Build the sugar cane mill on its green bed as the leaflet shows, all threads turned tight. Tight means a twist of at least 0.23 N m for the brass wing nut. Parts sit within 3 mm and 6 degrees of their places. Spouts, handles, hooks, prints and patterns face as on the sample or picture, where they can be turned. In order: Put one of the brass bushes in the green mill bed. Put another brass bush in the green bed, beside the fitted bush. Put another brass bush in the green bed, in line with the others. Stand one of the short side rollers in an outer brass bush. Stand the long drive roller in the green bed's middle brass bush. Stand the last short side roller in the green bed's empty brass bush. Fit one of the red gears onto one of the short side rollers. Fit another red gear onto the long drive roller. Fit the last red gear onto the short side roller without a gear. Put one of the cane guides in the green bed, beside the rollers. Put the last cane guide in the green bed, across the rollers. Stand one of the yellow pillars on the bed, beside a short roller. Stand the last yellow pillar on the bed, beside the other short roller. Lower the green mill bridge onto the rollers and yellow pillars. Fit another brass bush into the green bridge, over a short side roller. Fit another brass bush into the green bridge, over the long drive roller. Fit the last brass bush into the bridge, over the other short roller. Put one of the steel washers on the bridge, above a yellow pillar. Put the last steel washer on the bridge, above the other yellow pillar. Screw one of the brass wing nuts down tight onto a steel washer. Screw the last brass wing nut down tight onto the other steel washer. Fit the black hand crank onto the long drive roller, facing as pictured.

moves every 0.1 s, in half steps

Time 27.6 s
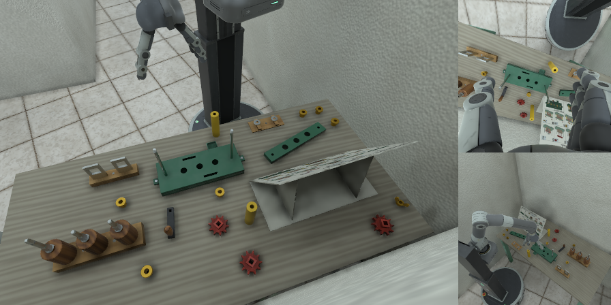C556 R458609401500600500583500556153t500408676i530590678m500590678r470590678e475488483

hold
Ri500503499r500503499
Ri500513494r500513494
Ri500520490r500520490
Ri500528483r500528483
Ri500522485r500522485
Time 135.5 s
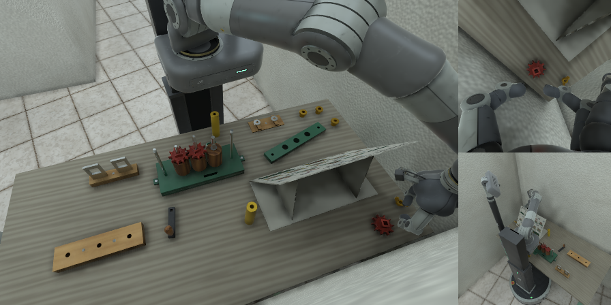C556 R625668309499600500545500589031t500472658i530625657m500526660r470624657e542553338

R513590501499446498500
R506584498499454498500
R502572499499466498500
R501552502498480499500
R502534501498490499500
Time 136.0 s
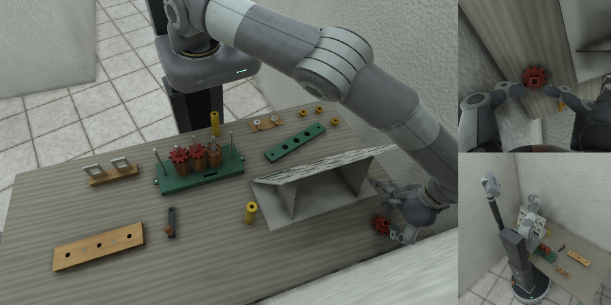C556 R627688309500600500513500599031t500472658i530625657m500526660r470624657e546569339

R500516500
R498504499500500500500
hold
R500498500
hold
hold
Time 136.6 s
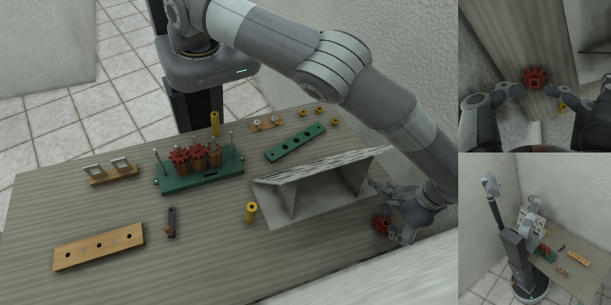C556 R626689309500600500513500599031t500472658i530625657m500526660r470624657e546571339

R502508501
R503516503
R503526503500502500500
R501532502
R500528500
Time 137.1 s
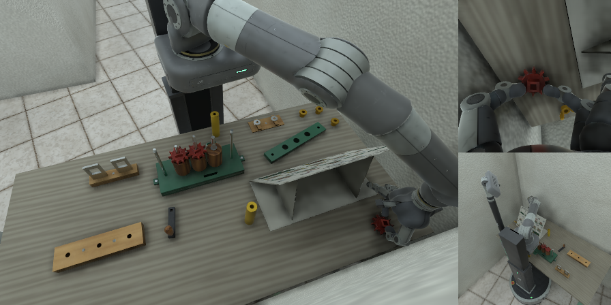C556 R627694309500600500513500599031t500472658i530625657m500526660r470624657e547576340

R500518500t500504500m500496500
R500510500t500512500m500488500
R500506500t500502499i500499501m500496499r500499501
Rt500504498i500494505m500494497r500495504
Rt500505496i500493506m500490493r500493506
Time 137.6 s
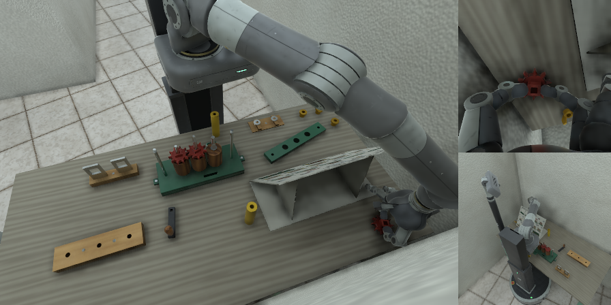C556 R627697309500600500513500599021t500476657i530624657m500520659r470624657e548578340

Rt500506497i500492506r500492506
Rt500508497i500492506m500488495r500492506
R501500504t500508498i500492506r500492506
R501488504i500492505r500492505e492494494
R502472506t500509497i500492505m500487495r500492505
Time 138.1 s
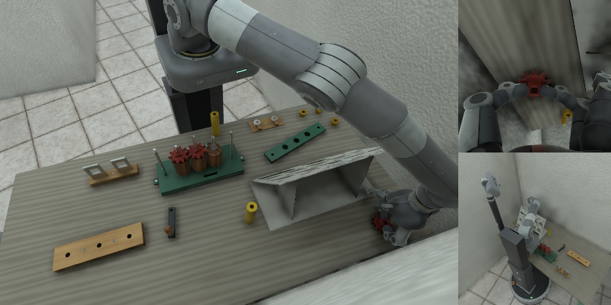C556 R627697309500600500513500599019t500477657i530612667m500519658r470612666e547577340

R504450514i500492505m500486494r500492505
R512432528t500509496i500492505r500492505
R528418536i500492505r500492504
R544412538i500492504r500491504
R551408536
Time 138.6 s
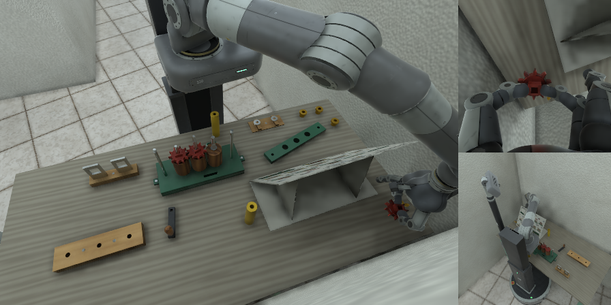C556 R633678317500600500513500599018t500478657i530599675m500519660r470598674e549564342

R552406531
R545404529i500498501r500498501
R536402532
R520398534
R501396535
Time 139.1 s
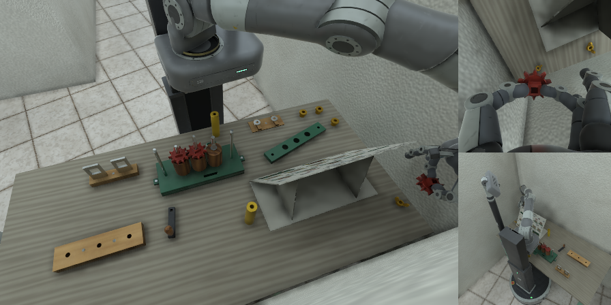C556 R644652326500600500513500599018t500478657i530595676m500520660r470594676e553552351

R472400528e463418494
R447408519
R427422505
R412436497
R401452488
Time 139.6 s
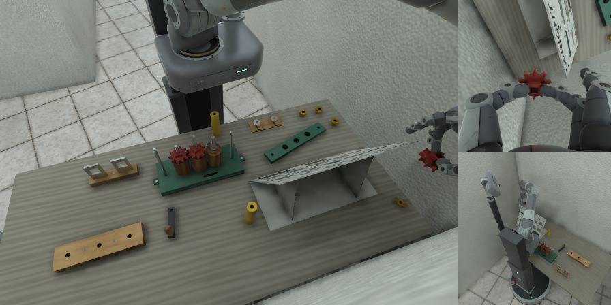C556 R632630330501600499513501599018t500478657i530595676m500520660r470594676e537527348

R396464483
R392476478502500501500
R394482475
R393486471
R391490472e418460497
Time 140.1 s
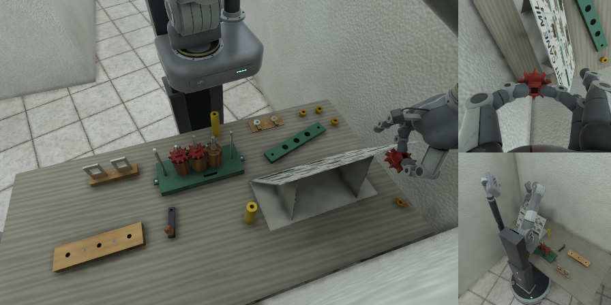C556 R600622324501600500513500599018t500478657i530595676m500520660r470594676e513510346

R391492474e419464501
R393492473
R395492473
R394494475m500485492
R393494473
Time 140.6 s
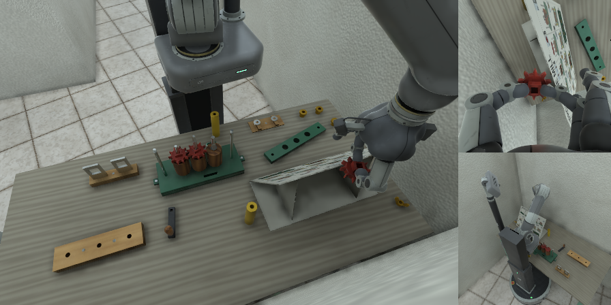C556 R571620316501600500513500599018t500478657i530595676m500520660r470594676e492500349

R393496473
R394498475
R394500475
R394506475
R394514477
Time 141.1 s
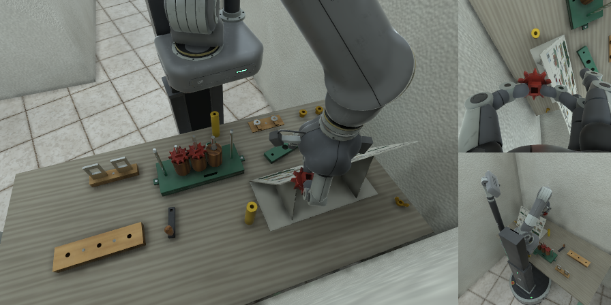C556 R544620310501600500513500599018t500478657i530595676m500519660r470594676e476494356

R395526481e451496509
R399534486e453502502
R408542490
R421544492
R443536495
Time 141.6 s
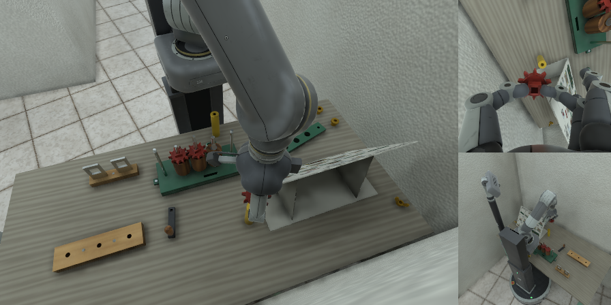C556 R515631305500600500513500599018t500478657i530595676m500519660r470594676e464494357

R465524499
R485510500
hold
R500498500
hold
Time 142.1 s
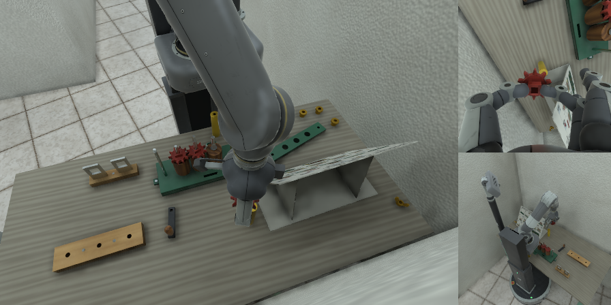C556 R510634305500600500513500599018t500478657i530595676m500519660r470594676e462495356

hold
B494500501
B483500503
B472500504
B461500505
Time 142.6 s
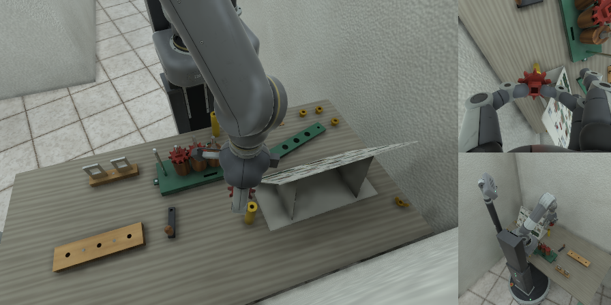C556 R508634314500600500512500599018t500478657i530595676m500519660r470594676e460495362

B452500506
B445500508
B440499509
B436499509
B436500507
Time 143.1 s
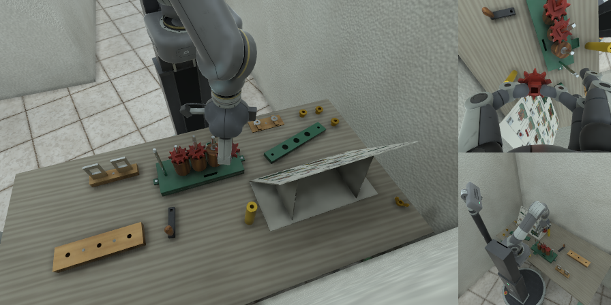C556 R498634345500600500509500600018t500478657i530595676m500519660r470594676e450495390

B437500507
B440499509
B445499509
B453500505
B462500503
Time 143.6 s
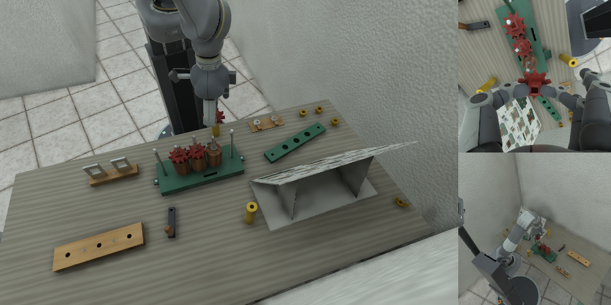C556 R489634371500600500507500600018t500478657i530595676m500519660r470594676e438495418

B472500504
B484500503
hold
hold
hold
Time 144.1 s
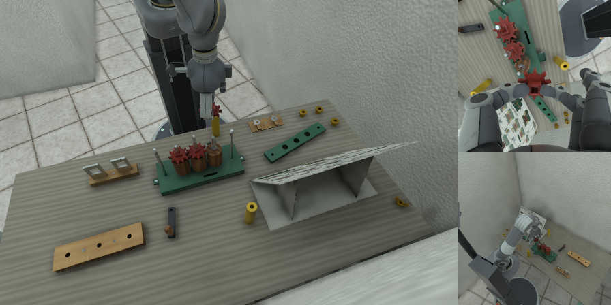C556 R486634378500600500506500600018t500478657i530595676m500519660r470594676e435495425

hold
R500498498500510500500
R500498490500524500500
R501498485500540500500
R501498484500552500500
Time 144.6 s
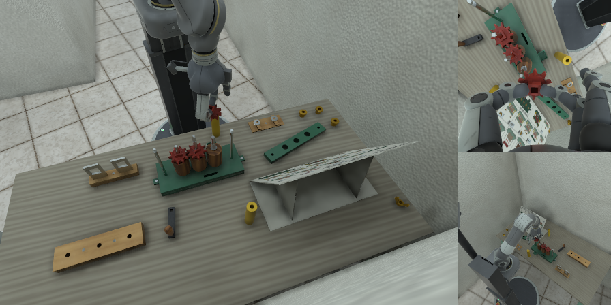C556 R487634376500600500529500596018t500478657i530595676m500519660r470594676e436495425

R501498484500560500500
R501498485500562500500
R501498485498562500500
R502498487498562500500
R502498487500560500500
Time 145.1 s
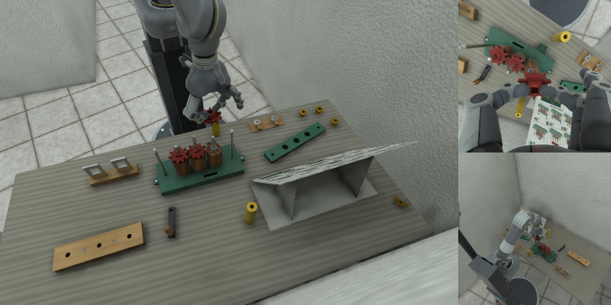C556 R487634372500600500578500563018t500478657i530595676m500519660r470594676e442495425

R502500487500560500500
R500502488500562500500
R500502490498562500500
R500504490498562500500
R500504492500562500500
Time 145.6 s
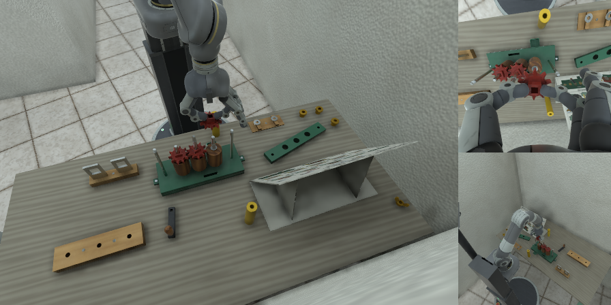C556 R487636369500600499600500508018t500478657i530595676m500519660r470594676e447495424

R500506492500562500500t500508497m500484491
R500508492500562500500
R501510494500560500500
R501510496498560500500
R500510498498562500500
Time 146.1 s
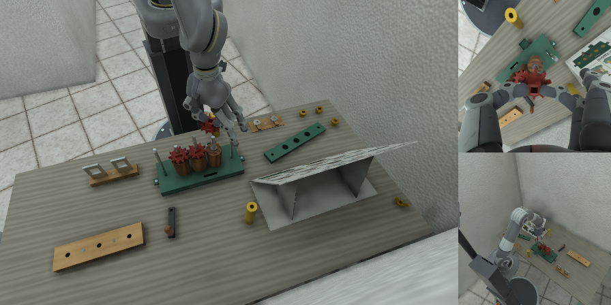C556 R487639367499600499587500450018t500477658i530595676m500519659r470594676e453496423

R500510498500562500500
R502512498500562500500
R500514498500562500500
R500514498500558500500
R500514498500554500500
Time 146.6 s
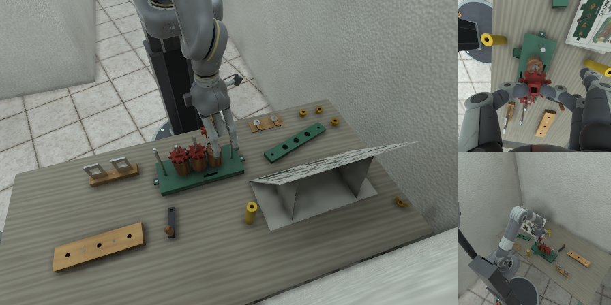C556 R487643366499600500545501410018t500477658i530595676m500519659r470594676e458497422

R500516500498540500500
R500514500498522500500
R500506500500508500500
R500500500
R500498500500500500500
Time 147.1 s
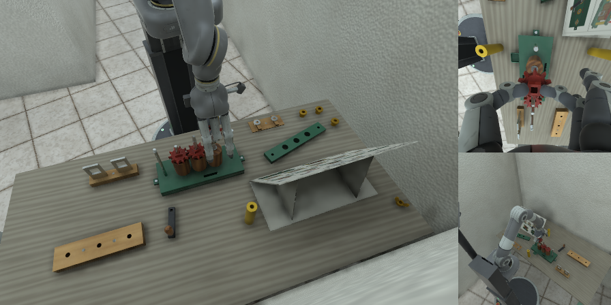C556 R487645366499600500530500405018t500477658i530595676m500519659r470594676e461498421

hold
hold
hold
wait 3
R502508502
R502518502502500500500t500509496m500485492e495512485
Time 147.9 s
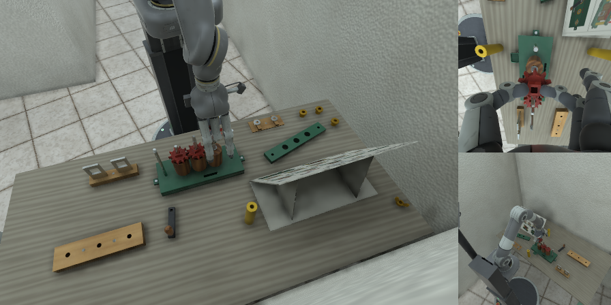C556 R487646366499600500530500405018t500477658i530595676m500519659r470594676e461499420

R502520502
R498518500
R498518502
R500518502
R500524500
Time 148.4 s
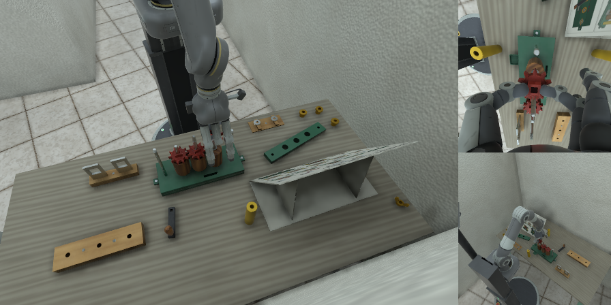C556 R488651366499600501530501405018t500478658i530595676m500519659r470594676e462502416

R500530500
R500526500
R500520500
R500518500
R500518502
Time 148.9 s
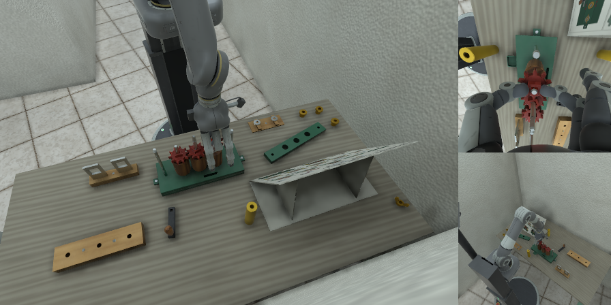C556 R488659366499600501530501405018t500478658i530595676m500519659r470594676e463506412

R500522500
R500524500
R500522500
R500516500
R498508500
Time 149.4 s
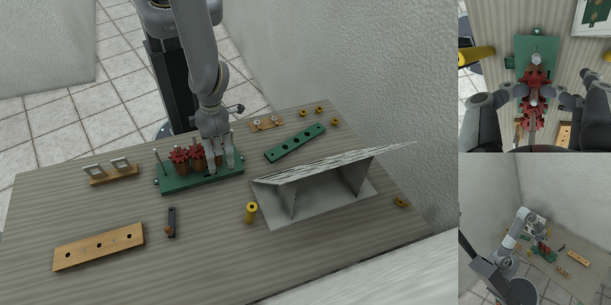C556 R488665366499600501530501405018t500478658i530595676m500519659r470594676e465510409

hold
hold
hold
hold
Rt500505498m500492497
R500498500t500500499m500499500
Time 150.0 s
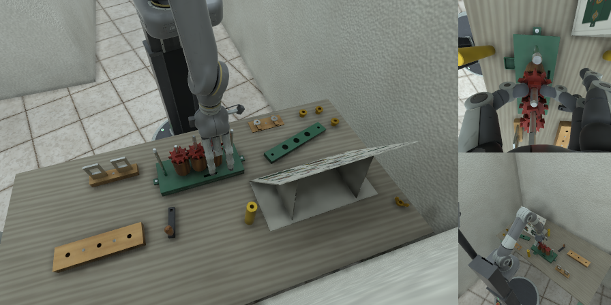C556 R488666366499600501530501405019t500478658i530595676m500519659r470594676e465510409

R500492500t500498500m500501500
R500484500t500497500m500502500
R500480500t500496500m500503499
R500480500t500496500i500508496m500505500r500509496
R500488500i500517491r500516492
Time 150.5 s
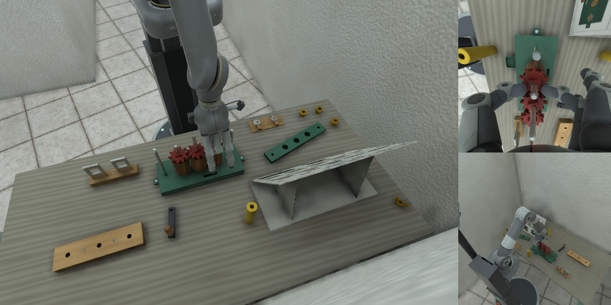C556 R488661366499600501530501405028t500473658i530599674m500524660r470599674e464508411

Ri500523486r500517491
Ri500516489r500516489
Ri500512491m500501500r500515489
Ri500508494r500511491
Rt500493508m500508507
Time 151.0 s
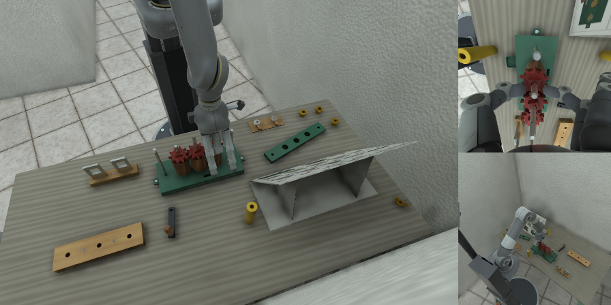C556 R488661366499600501530501405031t500472658i530623659m500526660r470622659e464508411

Rt500475518i500502498m500527517r500503497
Rt500451520i500502498m500550519
Rt500446511i500503497m500554510r500502499
Rt500459501i500504496
Rt500481497m500518497
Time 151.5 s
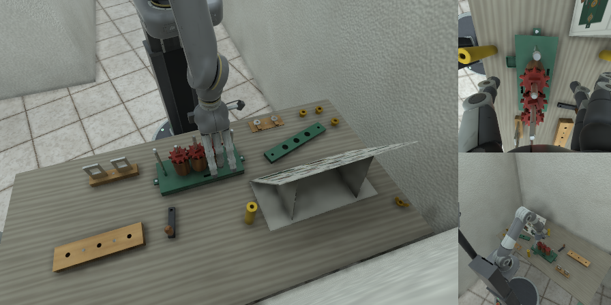C556 R488661366499600501530501405151t500413678i530622660m500587679r470625656e464508411

Rt500491497
Ri500504496
R500498500t500502499i500503497m500496500
R498486500500498498500t500511500m500488500
R492468500502494498500t500511500m500488500
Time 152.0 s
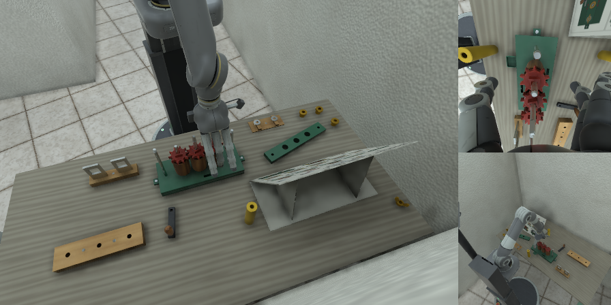C556 R487659366500600501531501405143t500416677i530621660m500582679r470625657e463507412

R471450496502486498500t500510499m500489499
R448440494501480496500t500507499m500489499
R424444488503472493500t500507500m500488500
R406456486503466493500t500506500m500487500
R395470484505462493500t500507500m500487500
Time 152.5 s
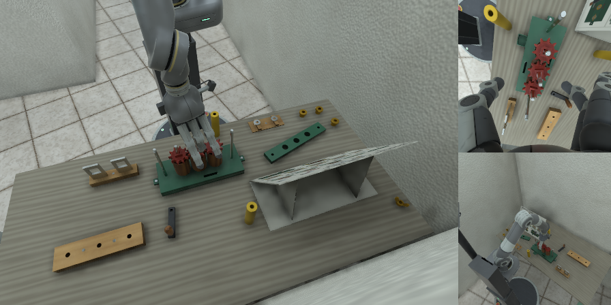C556 R468645364504600503554500416113t500427676i530621660m500563678r470625657e446499419

R393480484505460493500t500507499m500488500
R393488482505456493500t500508499m500487500
R391492483507454493500t500508500m500487501
R391496483509452492500t500509500m500488500
R393500482509450494500t500510500m500489500
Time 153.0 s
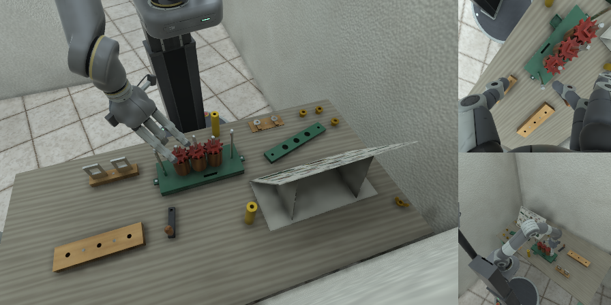C556 R442642360508599510582499443087t500437676i530621660m500546678r470625657e424502419

R391502483509450496500t500510500m500495500
R393504482509452496500t500510500m500496500
R393508482507452496500t500510500
R393514482507454496500t500512500e449544481
R395520484510456498500t500501500m500498500e455550478
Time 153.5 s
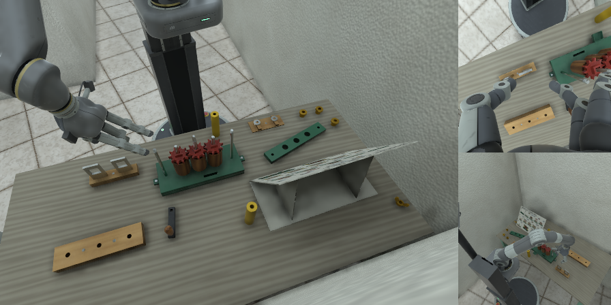C556 R408645355505597523600497490064t500452676i530621660m500540678r470625657e409513415

R399528483508458500500t500503500i500502498m500492499r500498501e464552474
R405542484507460503500t500503500i500504497m500501500r500499500e470556471
R414554486507464503500t500505500m500502500r500501499
R433568491506470501500t500505500
R456574492504476501500i500501499m500496499r500500501
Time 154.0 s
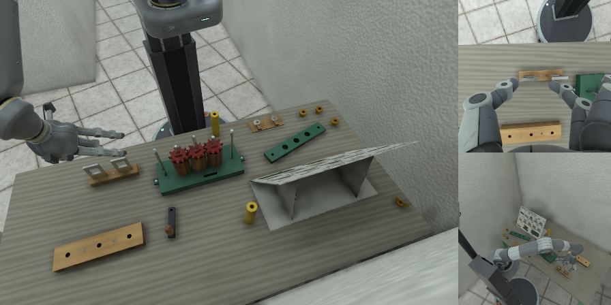C556 R385659352497595530597496524060t500456676i530624657m500539678r470625656e400529408

R479560496501484504500t500507499i500495504m500487498r500493506
R496540499498492502500t500502500i500501499m500501500r500499500
R502520500r500502498
Rr500503497
R500500498500500502500t500499500i500501499r500503497
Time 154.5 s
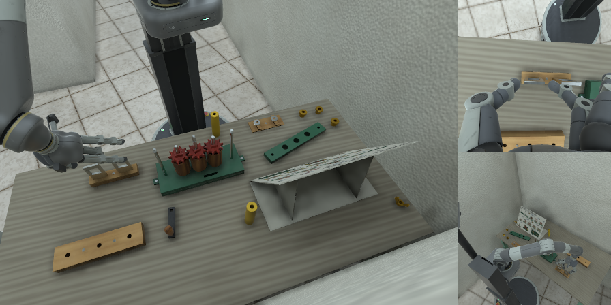C556 R383667351494595530596497529056t500459676i530625657m500538678r470619662e399536404

R502498500r500503497
Rr500507494
hold
Rr500505496
Rr500503497
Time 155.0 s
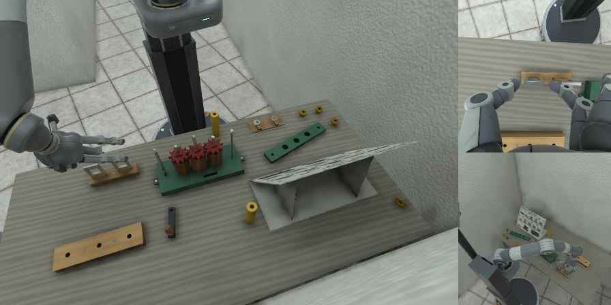C556 R383667351493595531596497529057t500458676i530624657m500539678r470624658e399536404

R500502500r500501499
R500508502
R500516502500498498500
R502526500
R502532500
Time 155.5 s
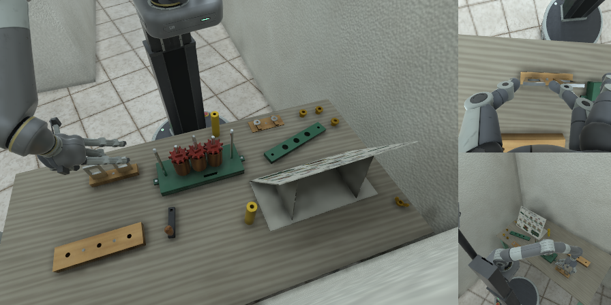C556 R384671351494595530595496530057t500458676i530624657m500539678r470625657e399539403

R500528500
R500518500t500504500m500496500
R500510502t500512500m500489500
R500504500t500512500m500489500
Rt500504499i500499501m500495499r500499501
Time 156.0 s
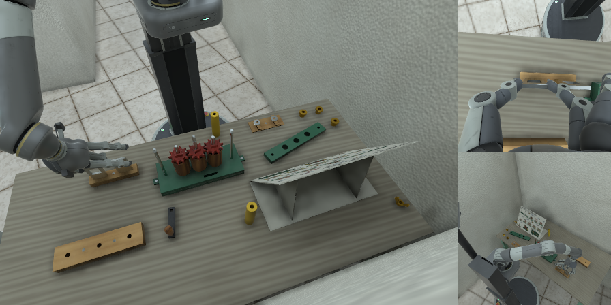C556 R384675351494595530595497530046t500464676i530624657m500534678r470625657e398542402

Rt500507498i500493506m500487496r500495504
R500502502t500512496m500478493r500493506
Rt500514496i500492506m500478493r500493506
Rt500516496i500492506m500476493r500492506
Ri500492506r500492506
